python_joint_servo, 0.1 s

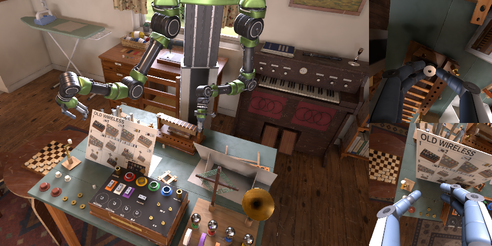R joints 45 38 85 -35 -108 -150, 418 -654 358, -24 17 -96, 11 98 14, 38, tips 0 -28 145, 12 27 146, -12 27 147. L joints -61 -19 121 -29 -77 -129, 267 -17 138, -3 0 -100, 98 -19 -3, 19, tips 0 19 143, 12 -19 146, -12 -15 145. Torso joints 729. Base. Camera 1405 -210 1133, -77 6 -64, 6 100 3
right.servo_j([0.786, 0.662, 1.489, -0.603, -1.884, -2.622])
right.gripper.move(0.038)
right.move_thumb(0.000, -0.028, 0.145)
right.move_index(0.012, 0.027, 0.146)
right.move_middle(-0.012, 0.027, 0.147)
left.servo_j([-1.067, -0.329, 2.105, -0.510, -1.335, -2.257])
left.gripper.move(0.019)
left.move_thumb(0.000, 0.019, 0.143)
left.move_index(0.012, -0.019, 0.146)
left.move_middle(-0.012, -0.015, 0.145)
torso.move(0.729)
base.move(0.000, 0.000, 0.000)

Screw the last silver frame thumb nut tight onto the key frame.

right.gripper.move(0.028)
right.move_thumb(0.000, -0.023, 0.145)
right.move_index(0.012, 0.023, 0.146)
right.move_middle(-0.012, 0.023, 0.146)
left.servo_j([-1.065, -0.331, 2.106, -0.510, -1.333, -2.261])
left.gripper.move(0.020)
left.move_index(0.012, -0.020, 0.146)
left.move_middle(-0.012, -0.016, 0.145)
